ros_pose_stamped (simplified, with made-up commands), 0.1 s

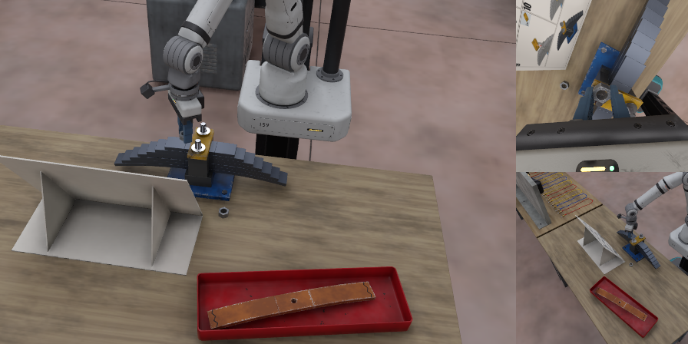R 456 -223 187, 0 -1 -100, -86 -51 1, 24. Base. Camera 1531 17 1059, -74 -4 -67, -10 99 6
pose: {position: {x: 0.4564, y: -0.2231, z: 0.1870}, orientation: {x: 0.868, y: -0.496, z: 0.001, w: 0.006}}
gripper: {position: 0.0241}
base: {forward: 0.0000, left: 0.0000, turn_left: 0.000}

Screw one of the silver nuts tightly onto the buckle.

pose: {position: {x: 0.4490, y: -0.1977, z: 0.1893}, orientation: {x: 0.928, y: -0.371, z: -0.002, w: 0.003}}
gripper: {position: 0.0001}
base: {forward: 0.0001, left: 0.0000, turn_left: 0.000}
